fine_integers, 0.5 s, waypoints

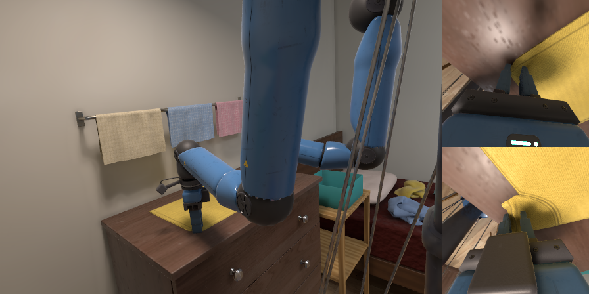R 393 -91 205, 0 0 -100, 85 -52 0, 23. L 450 125 204, 0 -1 -100, 71 -70 1, 22. Base. Camera -107 534 558, 71 -68 -18, -70 -70 -10
39272,-9079,20457,-27415,-15305,-58,2279,44963,12505,20435,28943,12050,34,2166,0,0,0

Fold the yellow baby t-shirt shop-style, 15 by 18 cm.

39897,-9485,20183,-27411,-15292,2,1053,45401,12051,20305,28997,12077,21,935,8,1,2
